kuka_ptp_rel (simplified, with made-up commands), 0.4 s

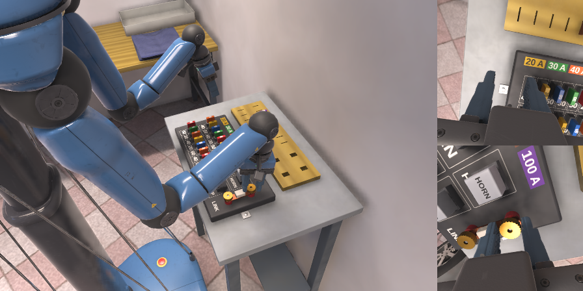R joints -18 9 97 3 -113 -57, 436 -89 69, -14 0 -99, 96 -24 -14, 32. L joints 19 4 116 4 -109 -17, 466 330 147, 21 0 -98, 0 -100 0, 40. Torso joints 790. Base. Camera 188 -635 806, 20 70 -69, 94 -34 -7

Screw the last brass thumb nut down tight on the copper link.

R: PTP_REL {A1 -0.23, A2 -0.27, A3 0.49, A4 -0.30, A5 0.05, A6 -47.77}
